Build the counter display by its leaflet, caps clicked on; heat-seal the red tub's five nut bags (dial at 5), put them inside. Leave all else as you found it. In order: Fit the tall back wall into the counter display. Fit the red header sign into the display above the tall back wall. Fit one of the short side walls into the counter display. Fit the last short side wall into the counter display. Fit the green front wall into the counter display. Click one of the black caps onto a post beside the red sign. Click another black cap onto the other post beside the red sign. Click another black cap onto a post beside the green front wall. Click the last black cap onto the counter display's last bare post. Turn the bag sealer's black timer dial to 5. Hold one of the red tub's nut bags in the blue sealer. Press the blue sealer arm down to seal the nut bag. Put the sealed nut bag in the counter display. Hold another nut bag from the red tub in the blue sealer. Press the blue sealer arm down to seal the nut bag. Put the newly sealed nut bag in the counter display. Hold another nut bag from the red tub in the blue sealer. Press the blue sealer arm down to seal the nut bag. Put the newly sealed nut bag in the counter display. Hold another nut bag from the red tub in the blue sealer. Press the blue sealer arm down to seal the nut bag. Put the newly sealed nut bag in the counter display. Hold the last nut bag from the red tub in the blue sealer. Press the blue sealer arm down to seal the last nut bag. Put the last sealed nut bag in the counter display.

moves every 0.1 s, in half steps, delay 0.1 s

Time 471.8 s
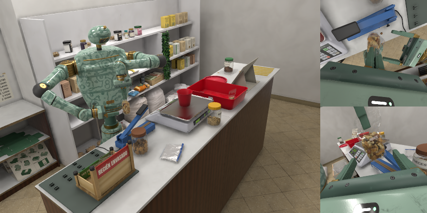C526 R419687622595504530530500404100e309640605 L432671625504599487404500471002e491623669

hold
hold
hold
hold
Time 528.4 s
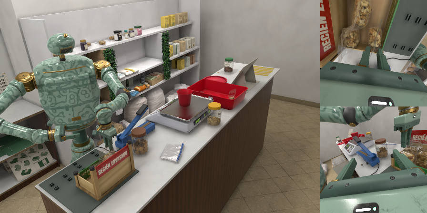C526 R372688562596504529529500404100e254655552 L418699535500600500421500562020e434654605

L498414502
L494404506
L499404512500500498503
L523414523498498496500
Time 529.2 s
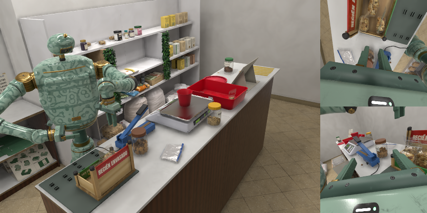C526 R372688562596504529529500404100e254655552 L431671544505600493420508559029e449639613

L595504548491496489504e552522567
L595504548491496489500
L595504548491494489503
L595504548488494491500
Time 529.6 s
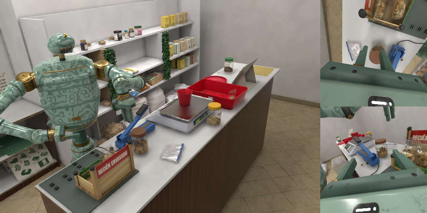C526 R372688562596504529529500404100e254654552 L451672554513598486419519556036e459644628

L595504548489496489504
L593504547491496489500
L593502547491494489504e522518565
L594502545488494491500e518518565
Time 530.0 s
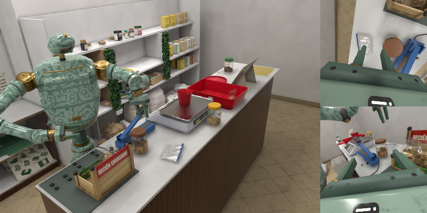C526 R372688562596504529529500404100e254655552 L471672564520596479419529551044e465647643

L596504546488496491503e516512565
L595502548489496489500e514504567
L593502547489496489503e510502563
L591502547489494489500
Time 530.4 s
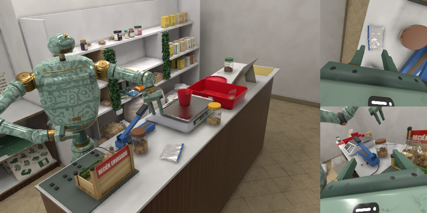C526 R372687562596504529529500404100e254654552 L492673574527592472420538546050e468649656

L586502543491494489500
L568500534492496492500
L547500525494498496500
L521500513
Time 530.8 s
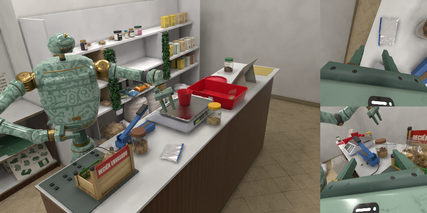C526 R372688562596504529529500404100e254654552 L506674581533589467421545541050e469648665

L506498504500500498503
hold
hold
hold
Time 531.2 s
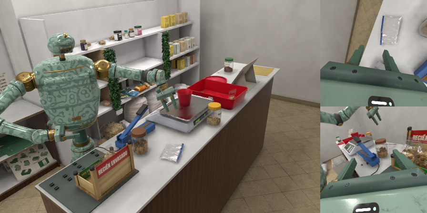C526 R372688562596504529529500404100e254654552 L507674582534588467421545541053e469648666

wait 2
B499502500
B498504500
B497506500
B495509500
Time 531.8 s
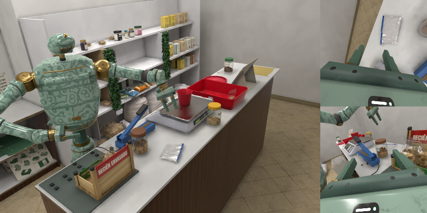C526 R373688563596504529529500404100e255654553 L508674583534588467421545541053e470648667

B493511500
B492513500
B491516500
B490519500
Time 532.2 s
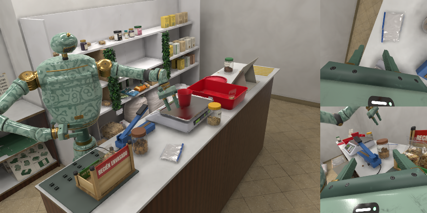C526 R376688568596504529529500404100e259654558 L511674587534588467421545541053e474648672

B489521499
L502500502 B488523499
B486525500
B485526500
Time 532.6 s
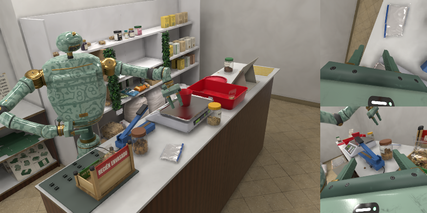C526 R383688575596504529529500404100e266654567 L518674595534588467421545541053e481648680

B484528500
B483531500
B482533500
B481534499
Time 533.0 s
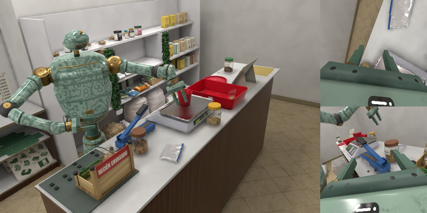C526 R393688588596504529529500404100e275654578 L528674608534588467421545541053e490648692

B480535499
B479537500
B479538500
B478539500
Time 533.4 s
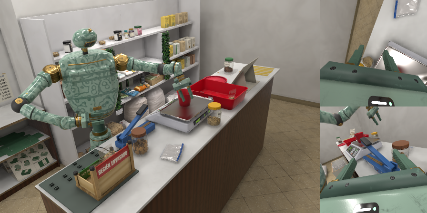C526 R404688602596504529529500404100e286654592 L539674621534588467421545542053e501648705

B478540500
B477541499
B477542499
B477542500
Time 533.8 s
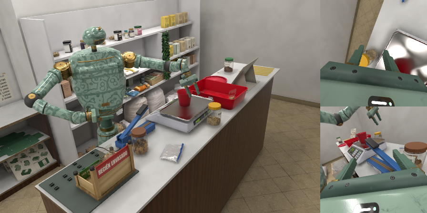C526 R416688617596504529529500404100e298654608 L551674636533588467421545542053e514648720

B476542500
B476543499
B476543499
B476543500
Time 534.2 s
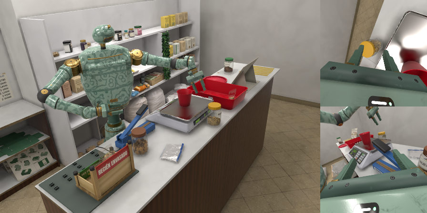C526 R429688634596504529529500404100e311654624 L564674652533588467421545542053e527648736

B476543500
B477543500
B477542499
B477541499
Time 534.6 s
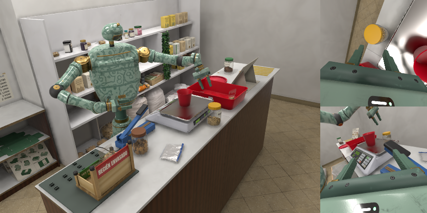C526 R441688648596504529529500404100e324654640 L576674667533588467421545542053e540648752

B477540500
B478540500
B479539500
B479537499
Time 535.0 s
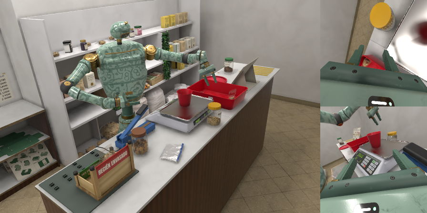C526 R453687663596504528528500404100e336654655 L588673681533588467421545542053e552648767

B479536499
B480535500
B482533500
B483532500
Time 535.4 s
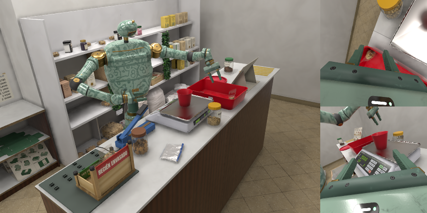C526 R465687678596504528528500404100e346654669 L600674697533588467421545542053e562648780

B483530500
B484528500
B486526499
B487524499
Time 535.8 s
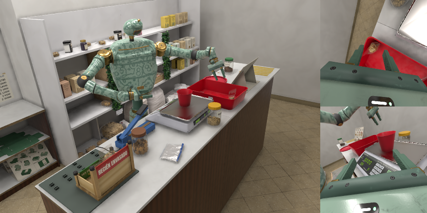C526 R473688687596504528528500404100e355654679 L608674706533588467421545542053e571648791

B488522500
B489520500
B490518500
B491515500
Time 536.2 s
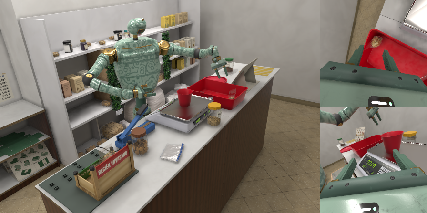C526 R479688695596504528528500404100e361654687 L614674713533588467421545542053e577648798

B493512500
B494510500
B496508500
B497506500
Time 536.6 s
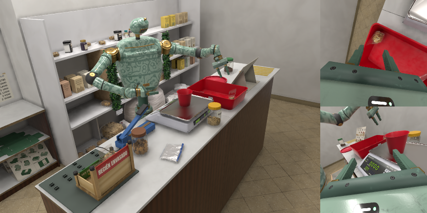C526 R483688700596504528528500404100e364654691 L618674718533588467421545542053e581648802

hold
hold
hold
hold
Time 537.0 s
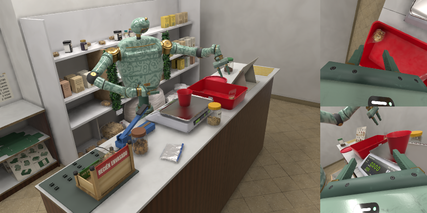C526 R483688701596504528528500404100e365654692 L619674719533588467421545542053e581648803

hold
hold
L510520493500504502500
L521542483502508502500
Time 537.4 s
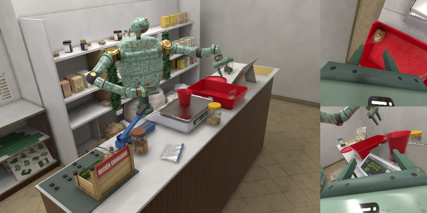C526 R483688701596504528528500404100e365654692 L619674719533588467421545542053e581648802

L532562474502510502500
L538574470502512504503
L540578470502512504500
L536576470502512502500
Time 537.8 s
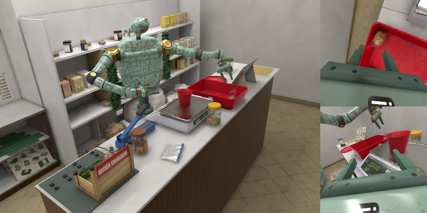C526 R483688701596504528528500404100e365654692 L626688713527590466424542549056e579654794

L525570475500508502500
L515562481500504500500
L509558484
L505556486
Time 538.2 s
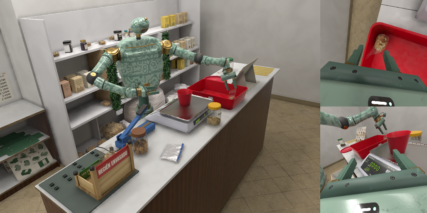C526 R483688700596504528528500404100e365654692 L631702708524591465426540553056e575658786

L503550490
L502540492
L500524494
hold
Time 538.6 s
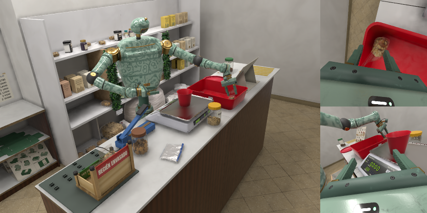C526 R483688701596504528528500404100e365654692 L631712706524591465426540553056e573661782

hold
L500498502500500500460
L500498502500500500460
L500498500500500500460
hold
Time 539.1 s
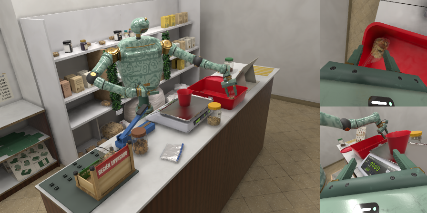C526 R483688701596504528528500404100e365654692 L631712706525590465426541553056e573661782

hold
hold
L500500502500500500461
hold
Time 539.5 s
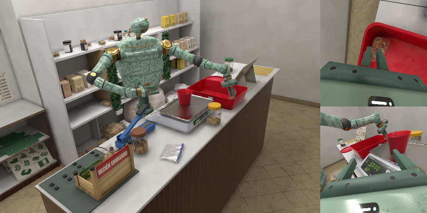C526 R483688701596504528528500404100e365654692 L631712706525591465426541553014e573661782

hold
L498498500
hold
hold
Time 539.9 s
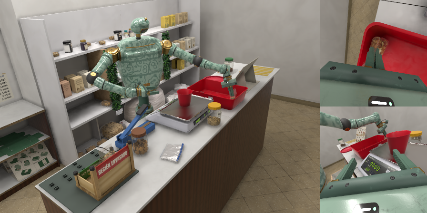C526 R483688701596504528528500404100e365654692 L631712706525591465426540553002e573661782

hold
hold
L496482504
L492464508500500502500
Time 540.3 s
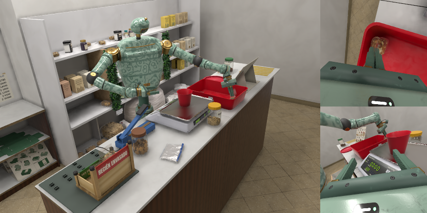C526 R483688700596504528528500404100e365654692 L631711706525591465426541553002e573660783

L483442515504500506500
L475424519507500512500
L469410524511500517500
L464402526513500519500
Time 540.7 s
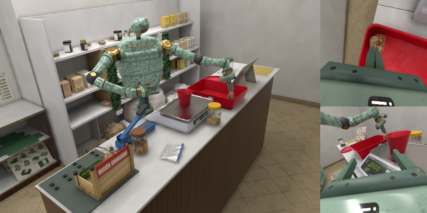C526 R483688701596504528528500404100e365654692 L626697710518593469423533555002e576656786

L460398526515500519500
L457400524515500519500
L453402519513496517500
L449402515511494517500
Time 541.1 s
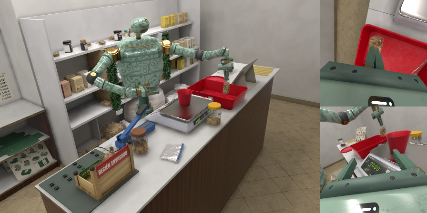C526 R483688701596504528528500404100e365654692 L618676714507597478419519556002e579647785

L443404513511494517500
L437406512511494517500
L427414510511490517500
L418426505509488517500e506436506
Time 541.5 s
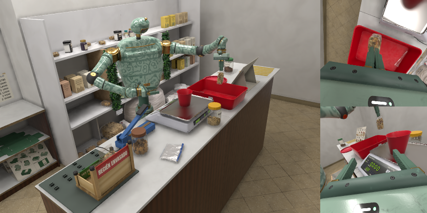C526 R483688701596504528528500404100e365654692 L605657716498599485415506552002e580635784

L406446501505482512500e507444514
L398464496504476506500e505462518
L392482492502476504500e501480510
L390492490500476504500e500490500
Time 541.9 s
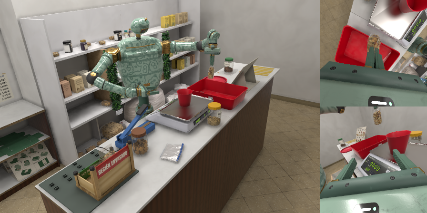C526 R483687701596504528528500404100e365654692 L584649715496599487408501538002e581627787

L391498488500476502500
L391500488500476502500
L389498488500476504500
L388496490500476504500
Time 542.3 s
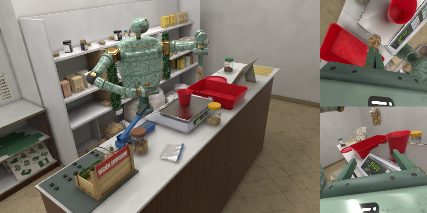C526 R483688701596504528528500404100e365655692 L562649713498599486402501522002e580625784

L390498490500474502500
L391498488500474502500
L391498488500476502500e473478442
L389498488500476502500
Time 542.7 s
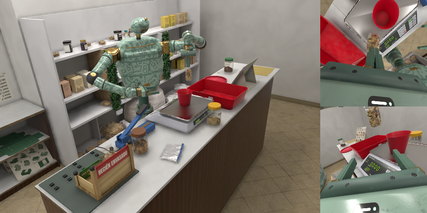C526 R483688701596504528528500404100e365654692 L539649710500599486400501504002e576620774

L390498490500476502500
L390498490500476502500
L392498490500476502500
L396498490500476502500e447470439
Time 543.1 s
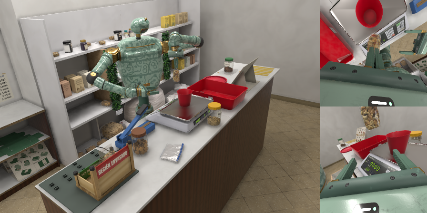C526 R483688701596504528528500404100e365654692 L517649707503599486401501487002e567612762

L414498491500480502500
L438498494500486502500
L468498498
hold
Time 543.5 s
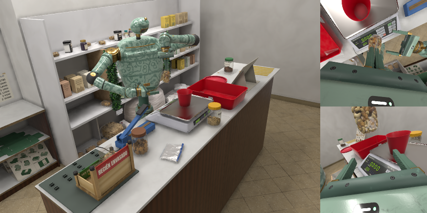C526 R483688700596504528528500404100e365654692 L503649706504599487403500476002e559608754

hold
hold
hold
hold
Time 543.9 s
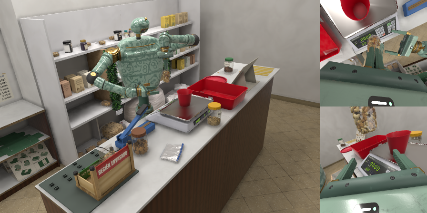C526 R483688701596504528528500404100e365654692 L503649706503599487403500476002e559608754

B502497500
B505491500
B508484500
B512478500
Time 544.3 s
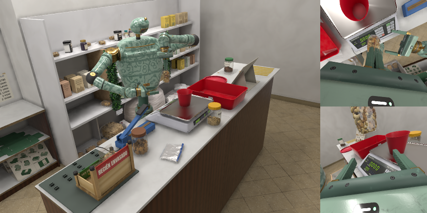C526 R480687697596504528528500404100e362654689 L500649702503599486403500476002e557608751

L494500496 B515472501
B518466501
B521460501
B524456501
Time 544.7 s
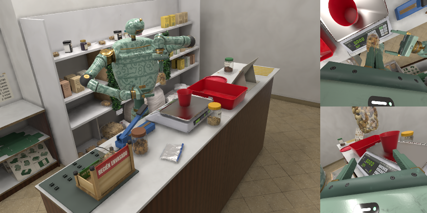C526 R469687684596504528528500404100e352654676 L489649689503599487403500476002e547608739

B525453501
B527450501
B528447501
B529446501
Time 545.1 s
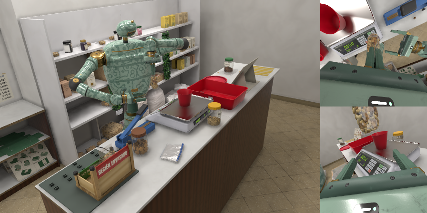C526 R456688668596504529529500404100e337654658 L476649673503599487403500476002e531608721

L498498500 B529445501
B529445501
B529447501
B528449500
